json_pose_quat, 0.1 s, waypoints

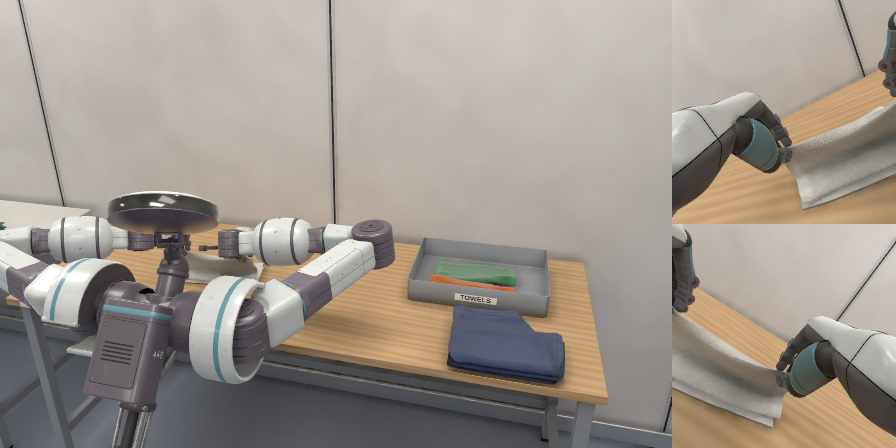R 737 89 906, 44 12 -89, 89 10 45, 1, tips 22 48 152, 30 70 154, 6 70 154. L 719 314 912, 47 -2 -88, -88 -11 -47, 0, tips 23 -49 151, 30 -70 154, 6 -70 154. Base. Camera -904 -743 1799, 88 27 -40, 28 -96 -2
{"right": {"position": [0.737, 0.089, 0.906], "rotation": [0.130, 0.640, 0.731, 0.196], "gripper": 0.001, "thumb": [0.022, 0.048, 0.152], "index": [0.030, 0.070, 0.154], "middle": [0.006, 0.070, 0.154]}, "left": {"position": [0.719, 0.314, 0.912], "rotation": [0.154, -0.720, 0.651, -0.187], "gripper": 0.000, "thumb": [0.023, -0.049, 0.151], "index": [0.030, -0.070, 0.154], "middle": [0.006, -0.070, 0.154]}, "base": [0.000, 0.000, 0.000]}

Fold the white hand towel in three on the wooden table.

{"right": {"position": [0.729, 0.088, 0.908], "rotation": [0.126, 0.642, 0.733, 0.187], "gripper": 0.000, "thumb": [0.022, 0.056, 0.149], "index": [0.030, 0.063, 0.151], "middle": [0.006, 0.067, 0.152]}, "left": {"position": [0.713, 0.314, 0.914], "rotation": [0.145, -0.722, 0.652, -0.179], "thumb": [0.023, -0.058, 0.149], "index": [0.030, -0.062, 0.151], "middle": [0.006, -0.066, 0.152]}}
